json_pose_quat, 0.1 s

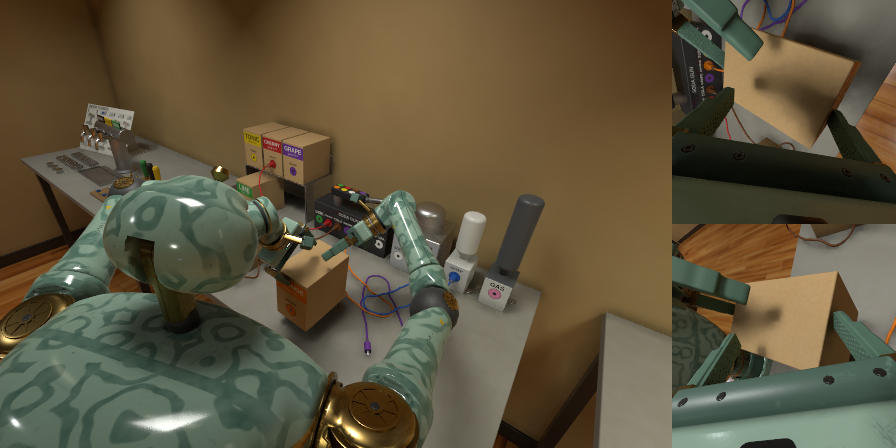R 591 -51 217, -33 72 -61, 91 7 -42, 110. L 517 14 222, 52 -20 -83, -77 30 -56, 110. Base. Camera -102 -246 732, 83 22 -51, 29 -96 4
{"right": {"position": [0.591, -0.051, 0.217], "rotation": [0.424, -0.671, -0.595, -0.128], "gripper": 0.110}, "left": {"position": [0.517, 0.014, 0.222], "rotation": [0.165, -0.542, 0.788, -0.241], "gripper": 0.110}, "base": [0.000, 0.000, 0.000]}

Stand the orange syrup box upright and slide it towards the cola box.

{"right": {"position": [0.578, -0.041, 0.213], "rotation": [0.450, -0.640, -0.612, -0.115], "gripper": 0.108}, "left": {"position": [0.527, 0.011, 0.221], "rotation": [0.188, -0.549, 0.770, -0.265], "gripper": 0.109}, "base": [0.000, 0.000, -0.001]}
